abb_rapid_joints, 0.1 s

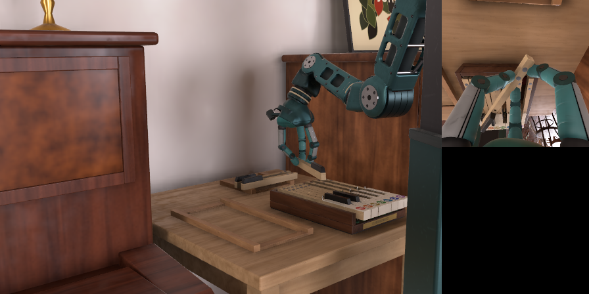R joints -19 17 93 34 -100 114, 439 176 103, -2 -10 -99, 9 -99 10, 27, tips 0 -9 153, 24 14 153, -25 14 154. Torso joints 766. Base. Camera -845 481 371, 98 -7 -17, -8 -100 -2
MoveAbsJ [-19.2,16.9,93.0,34.1,-99.6,113.9], vmax, fine, tool0;
g_MoveTo 27.3;
Set_thumb [0.0,-9.1,152.6];
Set_index [24.5,14.1,152.9];
Set_middle [-24.7,14.3,153.5];
Set_torso [765.6];
Set_base [0.0,0.0,0.0];

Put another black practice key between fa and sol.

MoveAbsJ [-17.7,9.9,102.0,40.5,-110.4,99.5], vmax, fine, tool0;
g_MoveTo 12.6;
Set_thumb [0.0,4.3,145.2];
Set_index [18.9,11.4,151.0];
Set_middle [-18.1,10.5,151.3];
Set_base [0.2,0.0,0.0];
